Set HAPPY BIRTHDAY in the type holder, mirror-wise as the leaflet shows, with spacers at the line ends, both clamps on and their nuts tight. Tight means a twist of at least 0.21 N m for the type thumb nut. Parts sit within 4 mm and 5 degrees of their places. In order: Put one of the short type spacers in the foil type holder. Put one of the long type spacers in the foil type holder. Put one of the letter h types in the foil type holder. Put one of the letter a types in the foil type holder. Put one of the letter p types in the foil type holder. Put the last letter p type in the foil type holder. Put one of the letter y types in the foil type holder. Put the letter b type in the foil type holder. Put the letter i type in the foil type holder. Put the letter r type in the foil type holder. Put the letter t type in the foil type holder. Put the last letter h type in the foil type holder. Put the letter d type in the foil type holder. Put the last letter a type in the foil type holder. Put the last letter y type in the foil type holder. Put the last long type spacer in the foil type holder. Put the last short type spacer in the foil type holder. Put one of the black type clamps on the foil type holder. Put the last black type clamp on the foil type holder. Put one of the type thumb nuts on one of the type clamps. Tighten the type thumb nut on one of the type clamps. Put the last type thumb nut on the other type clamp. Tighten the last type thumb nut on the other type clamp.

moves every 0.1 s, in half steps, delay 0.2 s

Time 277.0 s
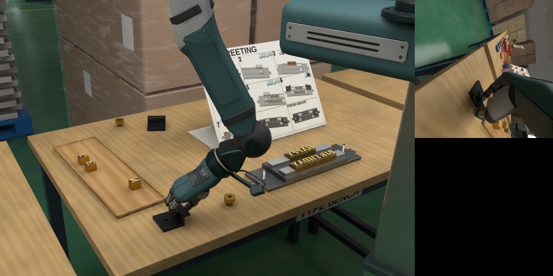C526 R487643458474586544414500450008t515530624i515562625m507543574e489514454

R500500500504496502500i501495499m500500497
R501502502511490506500m500500497
R501502502519484513500m500500497
R503504500523480517500t500506499m500500497
R503504500522482516500
R503502500516488513500t500504499i500496499m500500498
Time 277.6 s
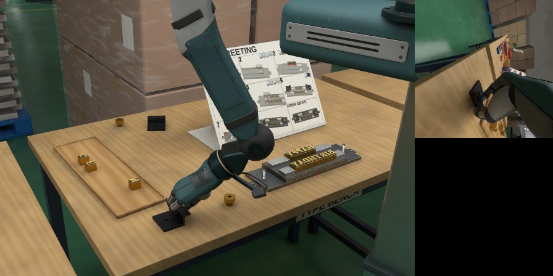C526 R486643458465580550418500443007t515531624i516562625m507544569e490519454

R501500502508494506500t500501500i500498500m500500501
Rt500498500i500501500
Rt500496500i500503500
Rt500494500i500505500
Rt500493500i500508500m500500502
